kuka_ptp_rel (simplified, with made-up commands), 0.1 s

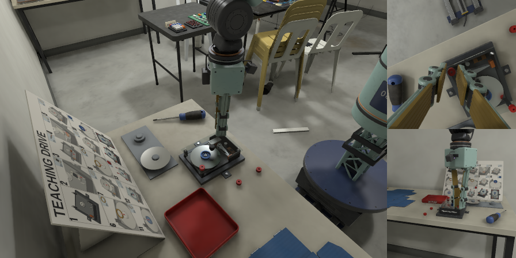R joints 16 48 98 0 34 16, 812 -226 853, 0 0 -100, 53 85 0, 23. Torso joints 130. Base. Camera 1180 197 1360, -39 -62 -68, -84 55 -3

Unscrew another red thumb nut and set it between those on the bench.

PTP_REL {A1 0.00, A2 -0.01, A3 -0.03, A4 0.02, A5 0.06, A6 8.94}
